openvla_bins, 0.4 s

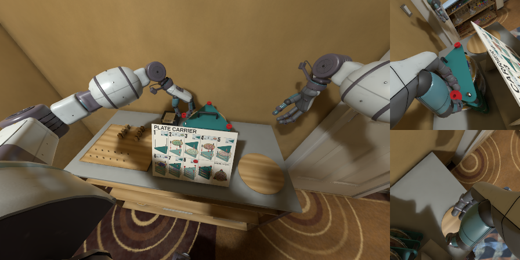R 422 -71 652, -71 55 44, 70 47 54, 44, tips 22 26 153, 30 90 154, 6 90 154. L -59 -89 720, 0 71 71, -100 4 -3, 22, tips 21 -33 153, 30 -74 155, 5 -77 154. Base. Head 22 46. Camera 707, 0 -70 -72

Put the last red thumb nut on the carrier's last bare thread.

128 128 128 128 128 128 94 128 128 128 128 128 128 128 128 128 130 128 128 128 128 128 15 128 128 128 128 128 128 128 128 128 128 128 128 128 128
